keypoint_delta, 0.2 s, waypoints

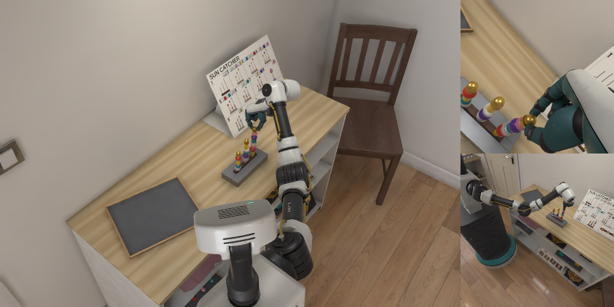R 96 1071 1178, 0 100 0, -90 0 43, 4, tips 14 33 124, 17 58 126, 7 45 71, -10 40 64, -21 40 56. Base. Camera 2063, 0 72 70, 100 0 0

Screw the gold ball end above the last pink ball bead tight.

R500500500504500497495500501t502496500i498506500m500500499r500500500l500500500 B500500500
